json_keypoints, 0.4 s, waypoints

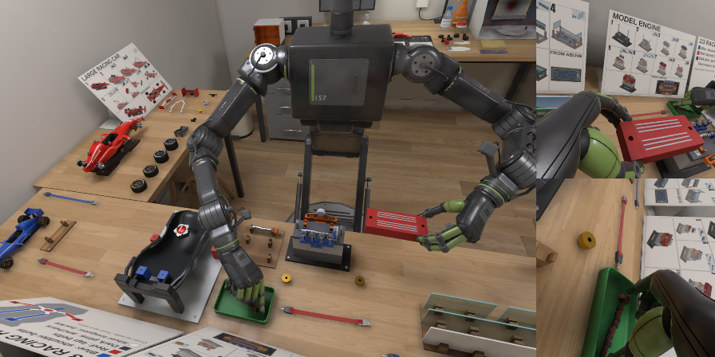R 633 -178 26, 40 -13 -91, 38 92 4, 67, tips 15 -10 123, 16 100 126, 6 43 74, -10 40 66, -21 39 60. L 473 220 174, -4 -80 -59, -100 5 1, 50, tips 14 -14 124, 24 -79 125, 6 -79 125, -10 -43 56, -22 -42 51. Base. Camera 950 29 751, -70 -23 -68, -22 97 -10
{"right": {"points": [585.9, -162.7, 135.3, 616.7, -218.1, 24.5, 650.2, -137.8, 27.8], "thumb": [15.2, -10.4, 123.3], "index": [15.5, 100.0, 125.6], "middle": [6.4, 43.2, 74.0], "ring": [-9.8, 40.4, 65.8], "little": [-21.4, 39.2, 59.6]}, "left": {"points": [477.9, 317.0, 244.9, 437.9, 222.1, 174.0, 507.6, 218.7, 173.7], "thumb": [14.4, -14.2, 124.3], "index": [24.2, -78.8, 125.3], "middle": [5.8, -79.0, 125.3], "ring": [-10.3, -42.9, 55.7], "little": [-22.2, -42.2, 50.8]}, "base": [0.0, 0.0, 0.000]}

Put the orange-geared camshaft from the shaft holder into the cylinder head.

{"right": {"points": [540.1, -166.6, 175.7, 577.6, -221.4, 65.9, 605.9, -135.4, 70.1], "thumb": [15.2, -12.4, 123.3], "index": [15.5, 105.9, 123.6], "middle": [6.4, 43.6, 73.3], "little": [-20.8, 38.7, 60.0]}, "left": {"points": [477.7, 317.2, 245.1, 445.1, 221.9, 174.3, 500.2, 219.2, 174.0], "thumb": [18.0, -50.1, 114.2], "index": [21.8, -59.2, 121.3], "middle": [5.2, -60.9, 120.9], "ring": [-10.6, -42.3, 56.0], "little": [-21.8, -42.3, 50.9]}, "base": [-0.2, 0.1, 0.000]}
